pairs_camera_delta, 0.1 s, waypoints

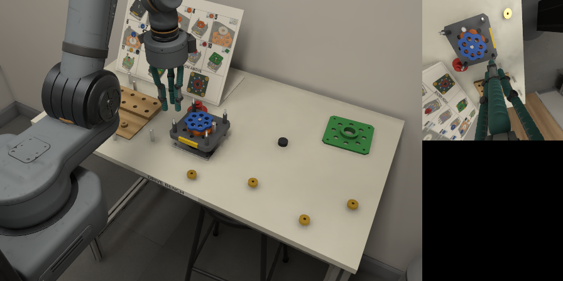R -104 -97 1030, 1 72 69, -5 69 -72, 24. Base. Camera 781, 0 -73 -69

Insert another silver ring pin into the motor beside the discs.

position x=-48 y=+16 z=+23 rotation rx=-0.1 ry=+0.1 rz=+1.1 | base forward=+0 left=+0 turn_left=+0.0
